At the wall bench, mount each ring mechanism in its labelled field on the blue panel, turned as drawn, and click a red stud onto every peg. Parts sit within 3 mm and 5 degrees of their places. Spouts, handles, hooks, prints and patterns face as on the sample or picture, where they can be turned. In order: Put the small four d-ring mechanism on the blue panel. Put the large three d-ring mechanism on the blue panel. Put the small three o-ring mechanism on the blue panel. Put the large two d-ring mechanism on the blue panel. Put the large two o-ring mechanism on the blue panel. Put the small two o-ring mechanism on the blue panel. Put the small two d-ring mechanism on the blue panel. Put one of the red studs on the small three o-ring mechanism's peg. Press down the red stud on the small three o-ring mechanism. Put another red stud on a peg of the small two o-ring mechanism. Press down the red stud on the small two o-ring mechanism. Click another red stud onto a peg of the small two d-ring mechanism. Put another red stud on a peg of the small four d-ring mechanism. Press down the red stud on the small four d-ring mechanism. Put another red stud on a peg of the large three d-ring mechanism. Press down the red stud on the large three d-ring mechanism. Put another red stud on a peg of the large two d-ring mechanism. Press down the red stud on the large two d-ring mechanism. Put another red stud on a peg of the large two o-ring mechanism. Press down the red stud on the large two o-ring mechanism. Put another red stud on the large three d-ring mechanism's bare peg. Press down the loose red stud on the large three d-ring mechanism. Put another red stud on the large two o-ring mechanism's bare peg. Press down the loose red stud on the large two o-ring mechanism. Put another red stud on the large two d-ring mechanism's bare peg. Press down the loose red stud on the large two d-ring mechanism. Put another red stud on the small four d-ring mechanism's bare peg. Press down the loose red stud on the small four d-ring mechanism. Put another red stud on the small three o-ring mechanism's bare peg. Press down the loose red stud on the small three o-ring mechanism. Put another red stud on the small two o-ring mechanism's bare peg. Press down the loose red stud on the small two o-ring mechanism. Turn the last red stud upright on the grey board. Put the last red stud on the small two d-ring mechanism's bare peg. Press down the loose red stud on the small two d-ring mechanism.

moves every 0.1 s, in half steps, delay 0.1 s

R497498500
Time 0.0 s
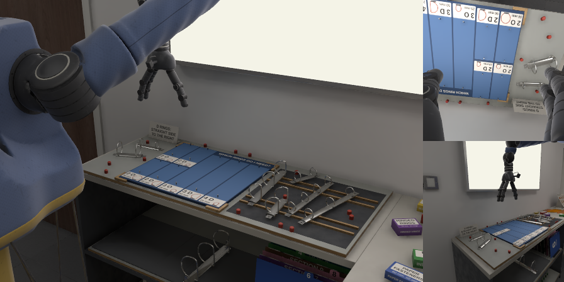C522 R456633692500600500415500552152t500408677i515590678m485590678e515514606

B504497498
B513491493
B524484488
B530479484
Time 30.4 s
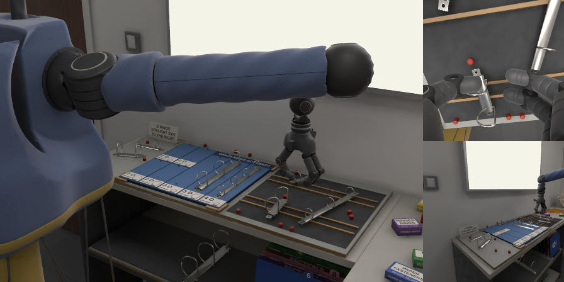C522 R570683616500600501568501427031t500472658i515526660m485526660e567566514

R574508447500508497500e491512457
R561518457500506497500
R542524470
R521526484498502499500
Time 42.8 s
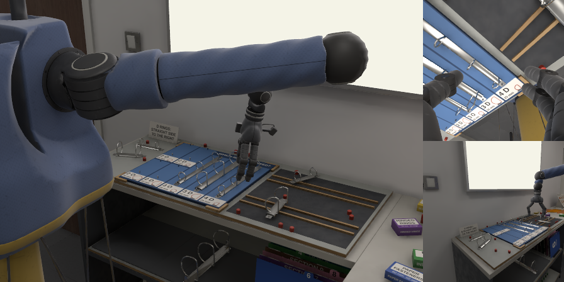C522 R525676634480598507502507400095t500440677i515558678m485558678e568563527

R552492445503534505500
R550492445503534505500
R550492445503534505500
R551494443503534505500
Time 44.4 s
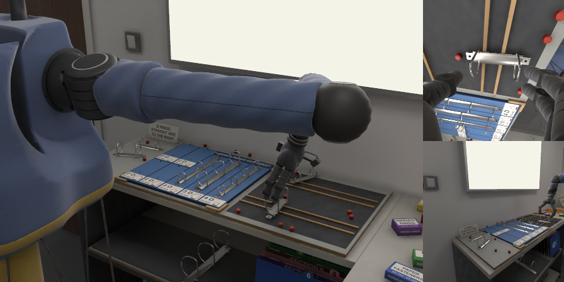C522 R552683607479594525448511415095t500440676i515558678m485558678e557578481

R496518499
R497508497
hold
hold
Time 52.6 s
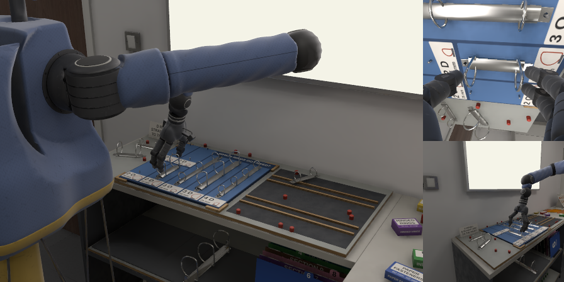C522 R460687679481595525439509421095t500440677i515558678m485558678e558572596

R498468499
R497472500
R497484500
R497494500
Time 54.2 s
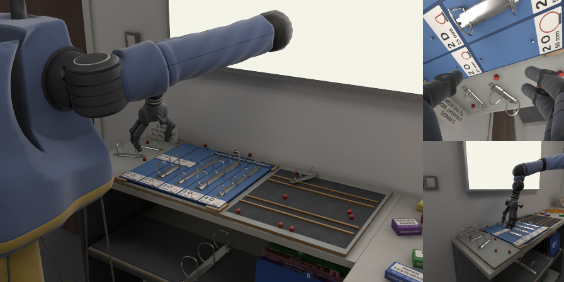C522 R442676697492595530410506456095t500440677i515558678m485558678e542563622

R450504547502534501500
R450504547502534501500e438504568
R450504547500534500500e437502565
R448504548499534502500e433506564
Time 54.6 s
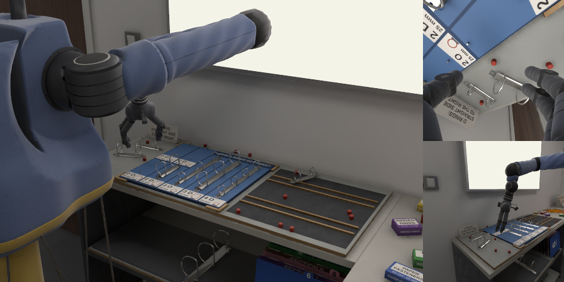C522 R432678708498595532402505481095t500440677i515558678m485558678e529564638

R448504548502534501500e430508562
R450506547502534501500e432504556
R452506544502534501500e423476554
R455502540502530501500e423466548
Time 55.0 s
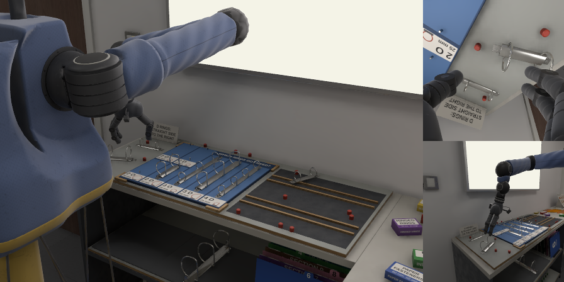C522 R421679718505595531400503507095t500440677i515558678m485558678e513564652

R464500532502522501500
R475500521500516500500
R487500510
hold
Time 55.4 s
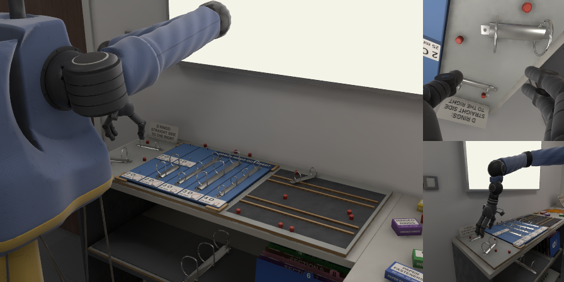C522 R415680725509595530403502523095t500440677i515558678m485558678e500560660

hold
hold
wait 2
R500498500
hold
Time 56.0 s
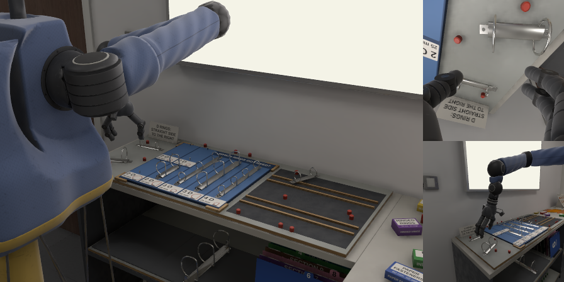C522 R415680725509595530403502523095t500440677i515558678m485558678e499560661

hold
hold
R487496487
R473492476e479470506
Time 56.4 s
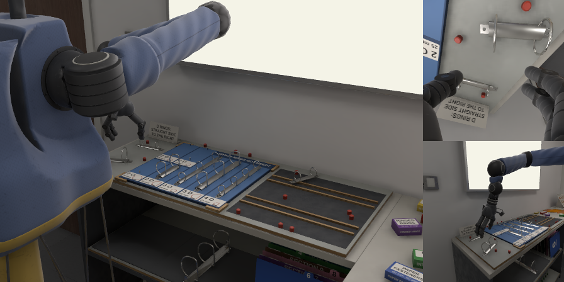C522 R415680725509595530403502523095t500440677i515558678m485558678e499560660

R464490466e464446510
R456488459e466464511
R459494462500502500500e476492511
R467500468e481504511
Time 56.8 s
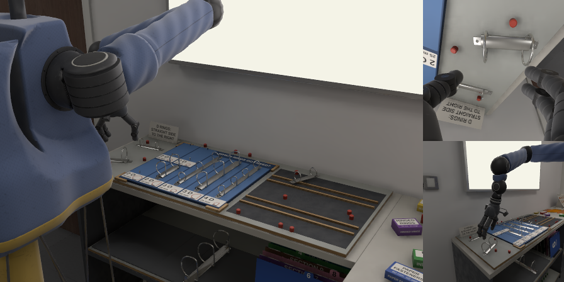C522 R408679718510595530403503523095t500440677i515558678m485558678e493552662

R476506478
R486510486
R491506492
hold
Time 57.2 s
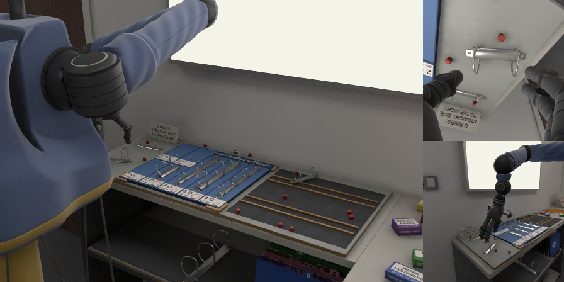C522 R403680713510595530403502524095t500440677i515558678m485558678e490553664

hold
hold
R497520500
R497540500
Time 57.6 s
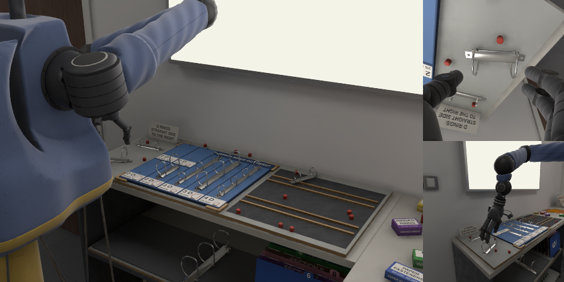C522 R403681712509595530403502524095t500440677i515558678m485558678e489553665

R497542500
R498530499
R498516499
R498502499
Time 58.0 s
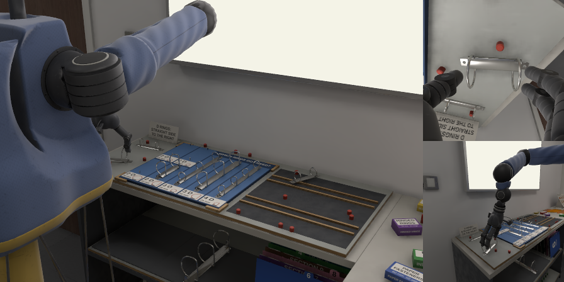C522 R403689713510595530403502524095t500440677i515558678m485558678e489560666

hold
hold
Rt500505500i500495500m500496500
Rt500513498i500487499m500488499
Ri500487497m500488498
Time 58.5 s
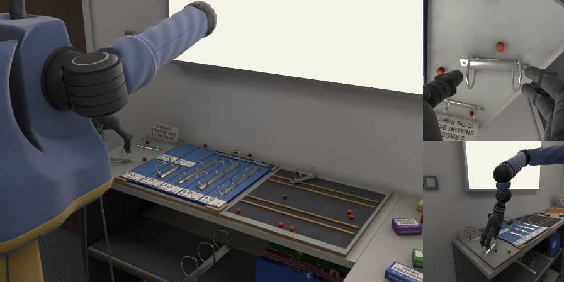C522 R403689713509595530403502524094t500441677i515557678m485557678e489560666

Rt500501500i500499500m500499500
Rt500502501i500500501m500500501
Rt500506501i500497502m500497501
hold
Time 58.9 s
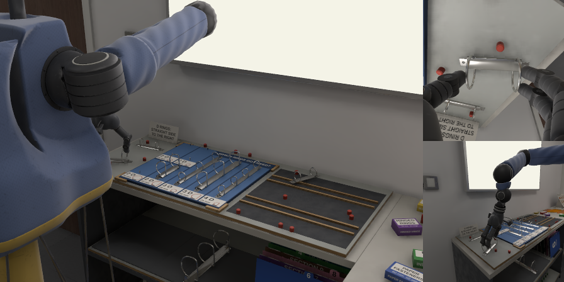C522 R403689713509595530403502524082t500447676i515552677m485552678e489560666

R498496499t500507500i500493500m500494500
R498494499
R498490499
R498486499
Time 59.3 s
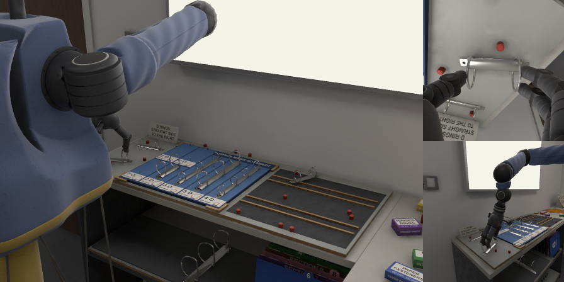C522 R403688713509595530403502524080t500448677i515550678m485551678e489560666

R503480497e504486495
R508476493500498500500e513480490
R518474487500486500500
R531478481500474500500
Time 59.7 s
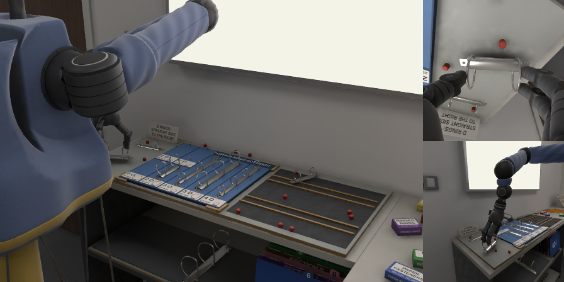C522 R404684712509595530402502522080t500448677i515550678m485551678e490556665

R538482479500468500500
R538486479500466500500
R538490479500464500500
R538492479500464500500e571496450
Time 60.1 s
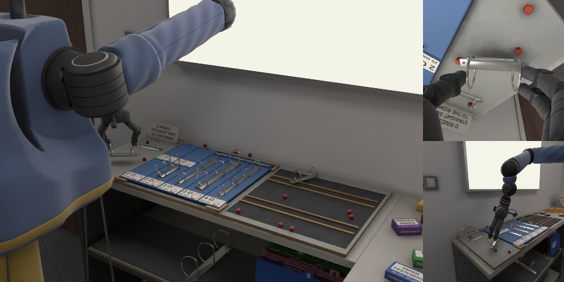C522 R412681707501595532400502497080t500448677i515550678m485551678e503554657

R538492479500464500500e567498449
R538492479498464499500e568502447
R538494479498464499500e568504444
R538494479499464502500e565504442
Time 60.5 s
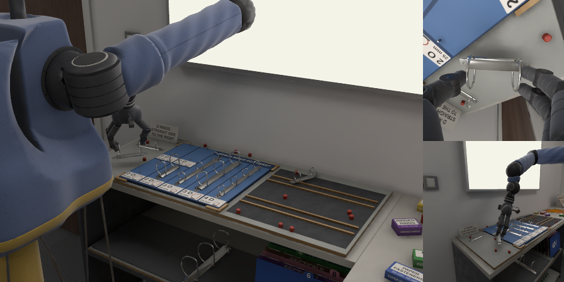C522 R421680703493595531405503470080t500448677i515550678m485551678e518553646

R538496479499464502500e563504441
R539494480500464500500
R538496479500464500500
R538496479500464500500
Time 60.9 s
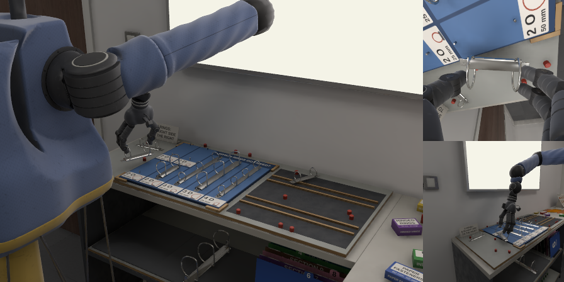C522 R430679698485595528417503445080t500448677i515550678m485551678e530553634

R538500479500464500500
R536502480500464500500e540502450
R533506481500468500500e531500458
R529508483500474500500
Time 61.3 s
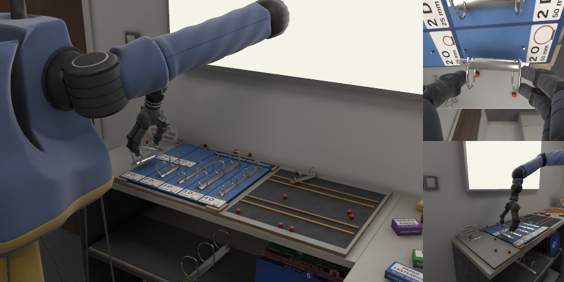C522 R438680694478595523435503424080t500448677i515550678m485551678e540553623

R520510488498486499500
R511512493
R503508497
hold
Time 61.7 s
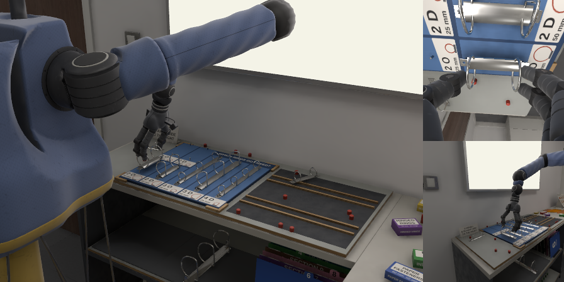C522 R443683691476595520442503419080t500448677i515550678m485551678e543554619

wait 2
R497500500
R496502502
R496504502
R497506500
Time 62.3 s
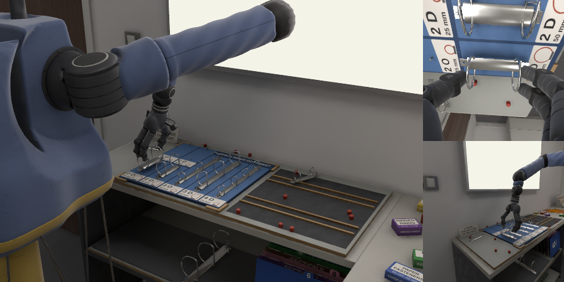C522 R442683691476595520442503419080t500448677i515550678m485551678e543555619

R497510497
R496510499
R497508500500500500500
R499508502
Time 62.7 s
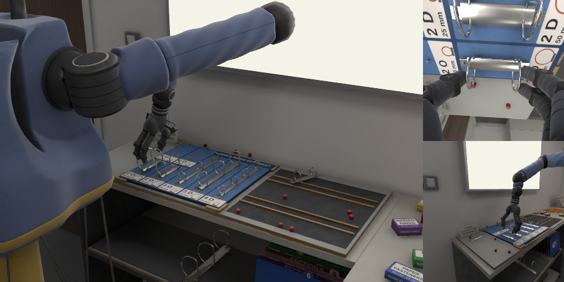C522 R442686691476595520442503419080t500448677i515550678m485551678e543557619

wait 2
R497500497t500506500i500495500
Rt500502500i500498500m500498500
Rt500499500i500501500m500501500
Rt500498500i500502500m500502500
Rt500497500i500503500m500504500
